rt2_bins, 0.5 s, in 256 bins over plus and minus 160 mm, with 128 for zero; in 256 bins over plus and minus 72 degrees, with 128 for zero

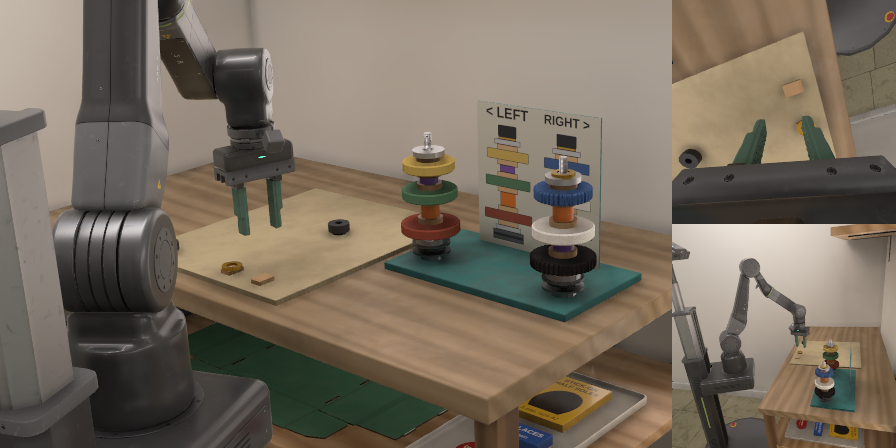R 484 34 91, 0 -1 -100, -80 60 -1, 42. Base. Camera -926 -705 617, 87 38 -32, 38 -92 -6

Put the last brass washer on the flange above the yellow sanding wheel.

0 126 166 91 128 128 132 158 128 128 128
